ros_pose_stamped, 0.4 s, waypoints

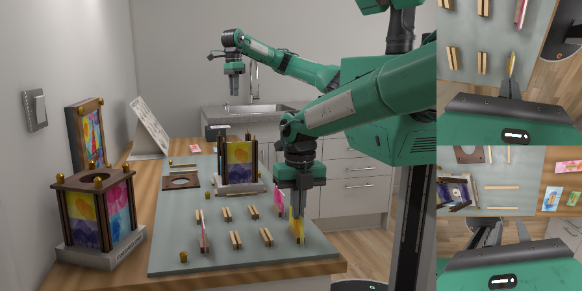R 468 -402 1111, 0 1 -100, 18 -98 -1, 31. L 428 221 879, 0 0 -100, -100 0 0, 2. Base. Camera 688 881 1225, -11 -96 -25, -99 12 -3
right_pose: {position: {x: 0.4681, y: -0.4020, z: 1.1110}, orientation: {x: -0.996, y: -0.090, z: 0.001, w: 0.006}}
right_gripper: {position: 0.0315}
left_pose: {position: {x: 0.4281, y: 0.2210, z: 0.8795}, orientation: {x: 0.707, y: -0.707, z: 0.000, w: 0.001}}
left_gripper: {position: 0.0018}
base: {forward: 0.0000, left: 0.0000, turn_left: 0.000}

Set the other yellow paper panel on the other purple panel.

right_pose: {position: {x: 0.4682, y: -0.4024, z: 1.1112}, orientation: {x: -0.996, y: -0.090, z: 0.001, w: 0.006}}
left_pose: {position: {x: 0.4269, y: 0.2111, z: 0.9295}, orientation: {x: 0.741, y: -0.672, z: 0.004, w: 0.004}}
left_gripper: {position: 0.0000}
base: {forward: -0.0001, left: 0.0001, turn_left: 0.000}
